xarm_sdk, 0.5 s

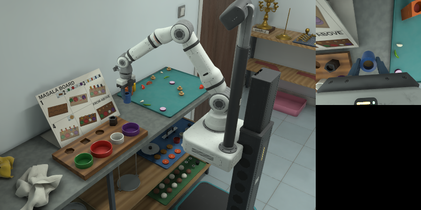R 575 165 124, 1 0 -100, 0 -100 0, 44. Base. Camera -558 1335 1043, 52 -68 -52, -79 -61 1
arm.set_servo_cartesian([575.3, 164.8, 123.9, 179.9, -0.4, 0.1])
arm.set_gripper_position(343)
base.move(0.0, 0.0, 0.0)

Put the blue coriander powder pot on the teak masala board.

arm.set_servo_cartesian([546.1, 313.8, 145.3, 180.2, -0.2, 0.1])
arm.set_gripper_position(271)
base.move(-0.1, 0.0, 0.0)
